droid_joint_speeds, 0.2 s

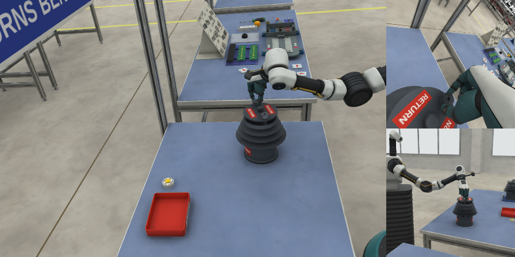R joints 55 27 62 -19 -104 64, 531 -564 224, 0 0 -100, -2 -100 0, 10, tips 16 30 124, 15 65 125, 6 43 69, -10 40 61, -21 39 55. Torso joints 344. Base. Camera 1222 419 923, -32 -77 -56, -88 46 -12

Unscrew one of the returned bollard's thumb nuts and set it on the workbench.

[-0.58, 0.48, 0.93, 1.25, 0.42, -1.31, 1.00, 0.000, 0.000, 0.000, 0.000, 0.000, 0.000, 0.000, 0.000, -0.009, 0.000, 0.000, -0.009, 0.000, 0.000, 0.000, 0.000, 0.000, 0.000, 0.00]
